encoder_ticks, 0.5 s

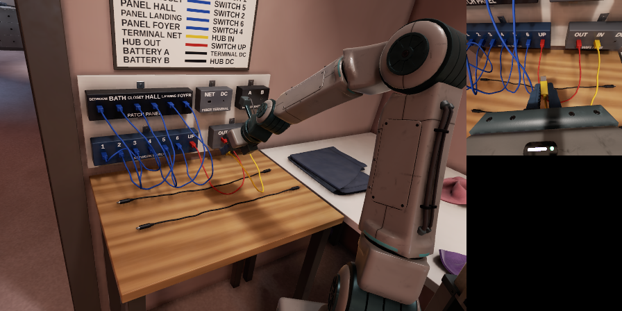R joints 104 15 45 119 20 8 -37, 338 -477 164, 49 -50 -72, -73 -69 -1, 14. Torso joints 404. Base. Camera 303 333 555, 2 -89 -45, -99 -8 11
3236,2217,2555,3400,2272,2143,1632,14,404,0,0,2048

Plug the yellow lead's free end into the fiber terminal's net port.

2946,2244,2260,3115,2099,2342,1903,0,404,0,0,2048
